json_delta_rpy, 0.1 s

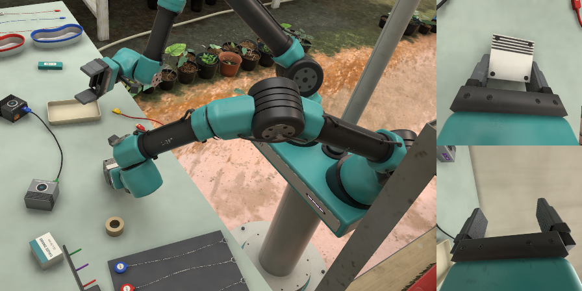R 659 -404 203, 89 43 12, -19 13 97, 94. L 644 -203 32, -1 -74 -67, -100 3 -1, 65. Camera 957 539 956, -48 -54 -70, -83 54 15

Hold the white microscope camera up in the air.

{"left": {"grip": 0.58}}
